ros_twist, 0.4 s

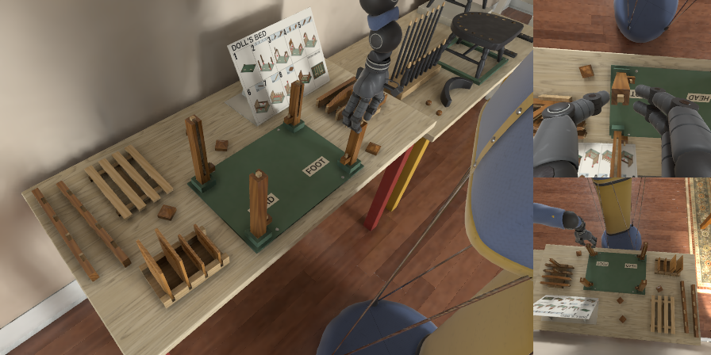R 399 -350 974, 0 0 -100, 37 93 0, 40, tips 0 -32 176, 15 31 178, -15 31 178. Base. Camera 317 528 1694, 26 -59 -77, -91 -42 2

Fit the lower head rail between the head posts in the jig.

twist: {linear: {x: 0.040, y: -0.038, z: 0.057}, angular: {x: 0.10, y: 0.18, z: -0.45}}
gripper: {position: 0.032}
thumb: {thumb_x: 0.000, thumb_y: 0.010, thumb_z: 0.002}
index: {index_x: 0.000, index_y: -0.015, index_z: -0.001}
middle: {middle_x: 0.000, middle_y: -0.010, middle_z: 0.000}
cmd_vel: {linear: {x: 0.000, y: 0.000}, angular: {z: 0.000}}
